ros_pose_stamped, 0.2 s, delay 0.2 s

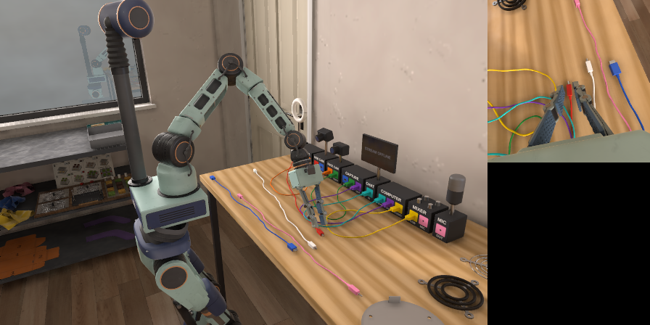R 422 -277 51, 0 -49 -87, -100 0 0, 23. Base. Camera -215 -1141 685, 37 85 -36, 90 -42 -6
pose: {position: {x: 0.4224, y: -0.2767, z: 0.0514}, orientation: {x: 0.684, y: -0.684, z: 0.179, w: 0.179}}
gripper: {position: 0.0229}
base: {forward: 0.0000, left: 0.0000, turn_left: 0.000}

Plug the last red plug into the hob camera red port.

pose: {position: {x: 0.4248, y: -0.2751, z: 0.0385}, orientation: {x: 0.660, y: -0.706, z: 0.174, w: 0.189}}
